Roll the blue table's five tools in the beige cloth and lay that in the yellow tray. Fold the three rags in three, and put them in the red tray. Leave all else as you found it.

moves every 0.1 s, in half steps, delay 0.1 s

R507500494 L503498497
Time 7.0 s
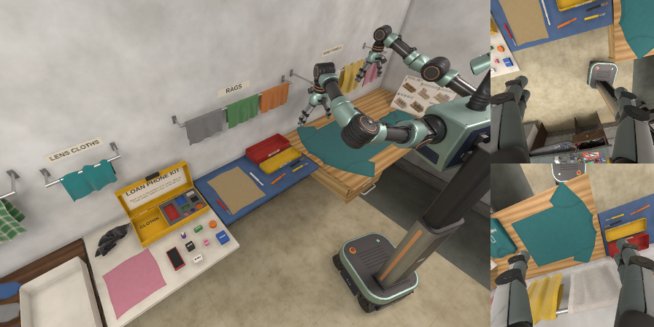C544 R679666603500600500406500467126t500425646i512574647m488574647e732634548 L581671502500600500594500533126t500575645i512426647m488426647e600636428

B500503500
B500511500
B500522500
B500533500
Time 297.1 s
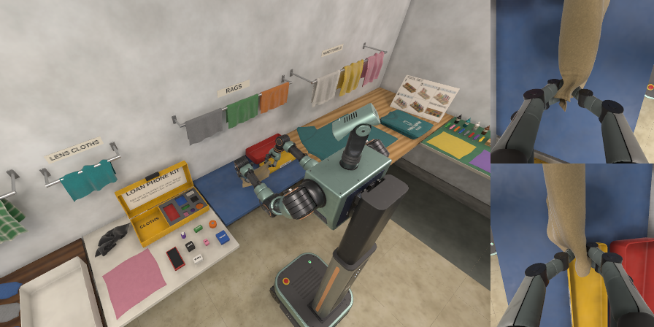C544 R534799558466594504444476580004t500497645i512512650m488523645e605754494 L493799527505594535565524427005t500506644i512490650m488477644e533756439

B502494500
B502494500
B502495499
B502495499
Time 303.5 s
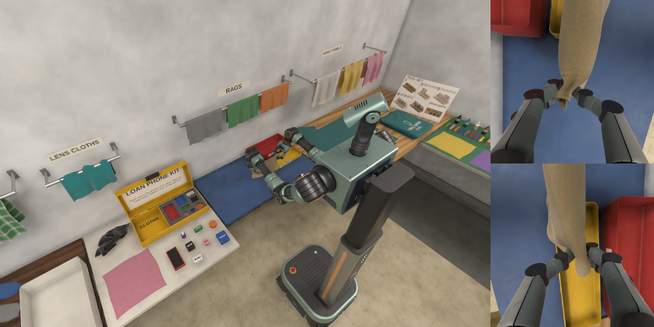C544 R550799577467594505445476580004t500497645i512512650m488523645e620754513 L509799546506594535564524427005t500506644i512490650m488477644e547756458

B501498500
B501497500
B501496500
B501496499
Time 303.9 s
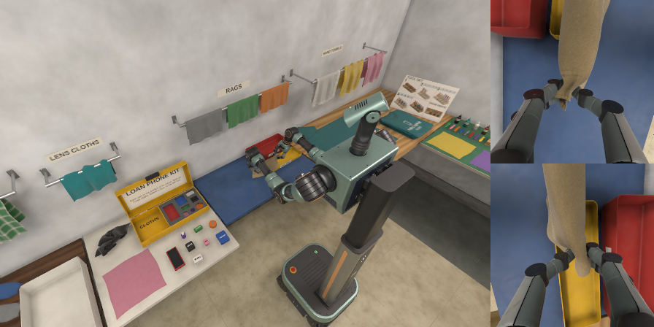C544 R551799578467594505445476580004t500497645i512512650m488523645e621754514 L510799548506594535564524427005t500506644i512490650m488477644e548756459

B501496499
B501496500
B502496500
B502496500
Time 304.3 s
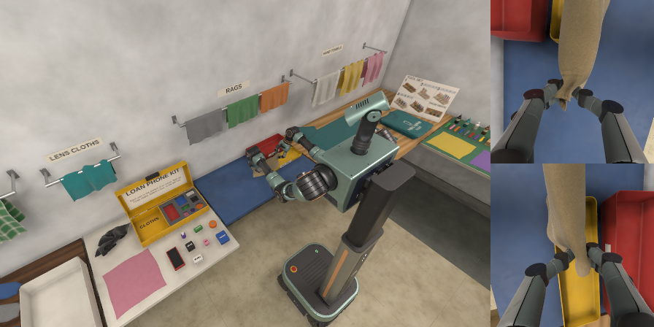C544 R553799580466594505445476580004t500497645i512512650m488523645e622754515 L511799549506594535564524426005t500506644i512490650m488477644e549756461

B501495499
B501495499
B501494499
B502495500
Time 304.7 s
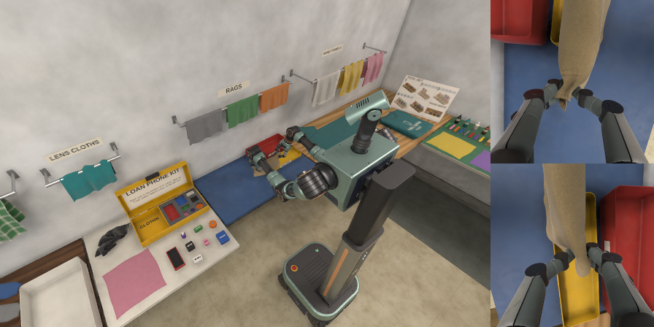C544 R554799581467594505445476580004t500497645i512512650m488523645e624754517 L513799551506594535563524426005t500506644i512490650m488477644e550756463

B502494500
B502495500
B501495500
B501495499
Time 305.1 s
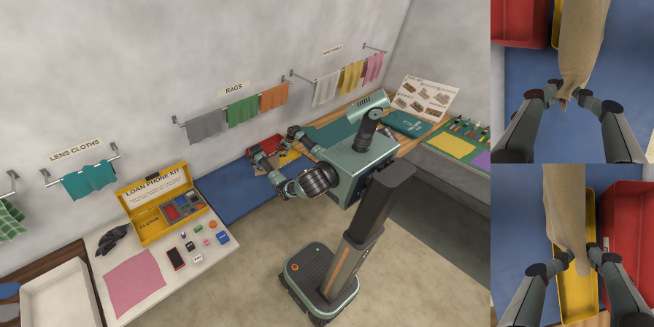C544 R555800583467594505445477580004t500497645i512512650m488523645e625754519 L514800553506594535563523426005t500506644i512490650m488477644e552756465

B502495499
B502495500
B502495500
B501495499
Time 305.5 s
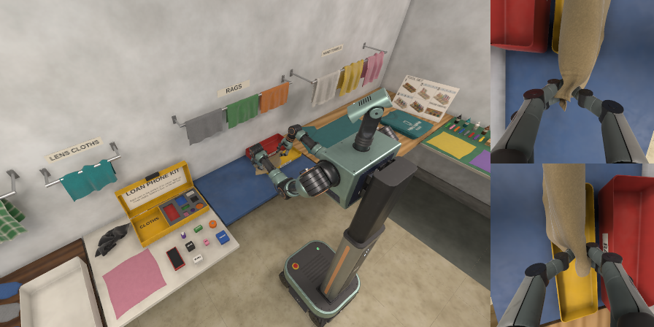C544 R557800585467594505446477581004t500497645i512512650m488523645e627754521 L516800555506594535563523426005t500506644i512490650m488477644e553756466

B501495499
B501495500
B501496500
B501496500
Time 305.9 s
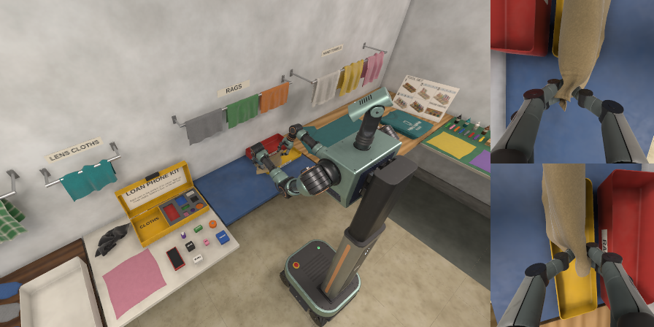C544 R559799587467594505446476581004t500497645i512512650m488523645e628754522 L517799557506594535563524426005t500506644i512490650m488477644e555756468

B501496500
B501497500
B501497499
hold
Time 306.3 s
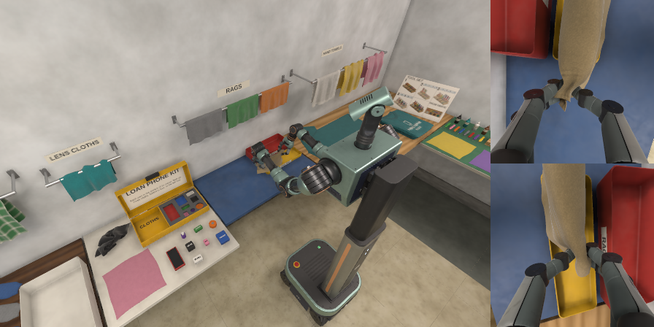C544 R560799588467594505446476581004t500497645i512512650m488523645e629754523 L518799558506594535563524426005t500506644i512490650m488477644e556756469

B501498500
hold
B501498500
hold
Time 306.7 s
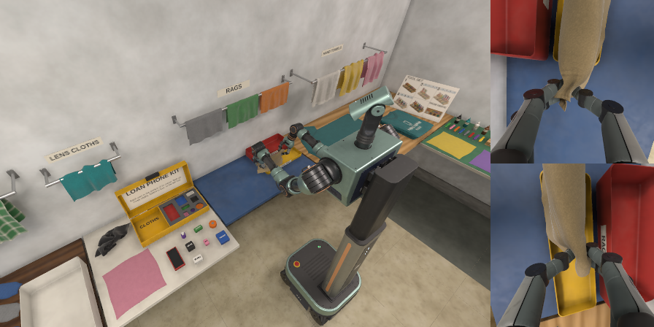C544 R560799589467594505446476581004t500497645i512512650m488523645e629754524 L519799558506594535563524426005t500506644i512490650m488477644e556756470

hold
hold
hold
B500499500
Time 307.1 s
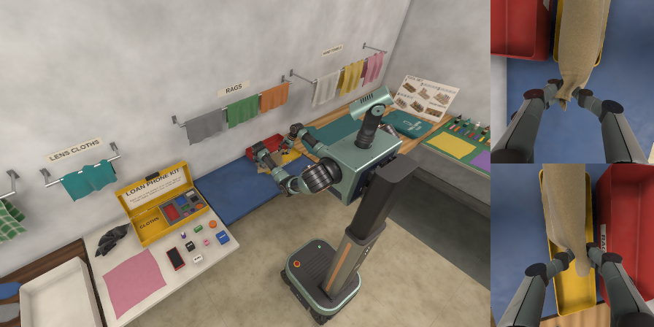C544 R560799589467594505446476581004t500497645i512512650m488523645e630754524 L519799559506594535563524426005t500506644i512490650m488477644e556756470

hold
B500498500
B501498500
B501497500
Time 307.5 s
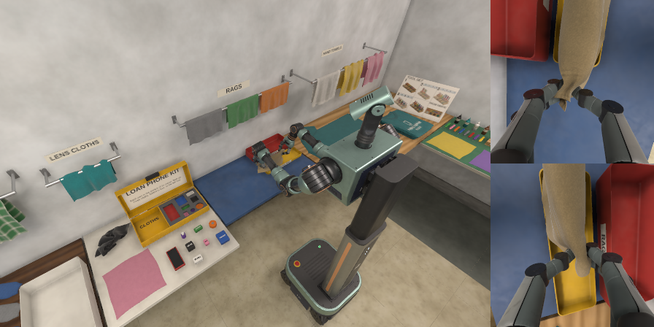C544 R561799589467594505446476581004t500497645i512512650m488523645e630754524 L519799559506594535563524426005t500506644i512490650m488477644e557756471

B501497500
B501496499
B501496499
B501496500
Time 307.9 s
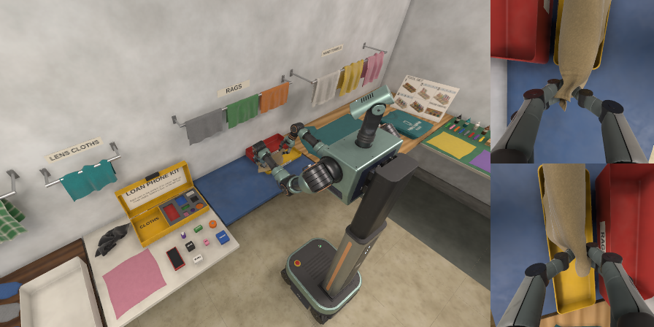C544 R562799591467594505446476581004t500497645i512512650m488523645e631754526 L521799561506594535563524426005t500506644i512490650m488477644e558756472

B501496500
B502496500
B502495499
B502495500
